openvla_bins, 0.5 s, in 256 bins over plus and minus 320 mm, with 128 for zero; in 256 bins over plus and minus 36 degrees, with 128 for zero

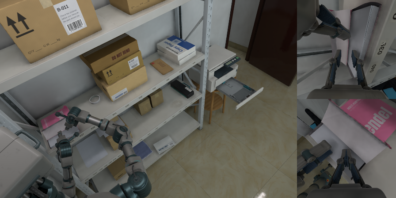R -570 204 1312, -51 52 68, 15 -73 67, 0. L -593 246 1275, -50 -27 82, 35 80 48, 30. Base. Camera 1581, -16 -68 -72

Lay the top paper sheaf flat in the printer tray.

128 128 128 128 128 128 0 128 129 129 128 128 128 81 128 128 128
